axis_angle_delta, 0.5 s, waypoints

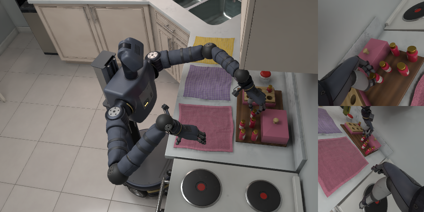R 469 -221 1082, 0 0 -100, 82 58 0, 96, tips 15 -12 123, 21 106 124, 4 106 125, -13 107 122, -28 104 102. L 696 126 994, -1 0 -100, -98 18 1, 12, tips 14 -34 124, 24 -62 125, 6 -60 124, -10 -41 58, -21 -39 53. Base. Camera 752 -866 2196, -35 54 -77, 90 42 -11

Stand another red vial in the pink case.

right position: 0.0 0.0 0.0
left position: -0.1 0.8 5.4; rotation: -0.74 -0.14 0.66 0.7; gripper: 0.0; thumb: 0.2 -1.5 -0.5; index: -0.2 0.9 -0.3; middle: 0.0 0.6 -0.3; ring: -0.1 -0.3 -0.3; little: 0.0 -0.2 -0.1
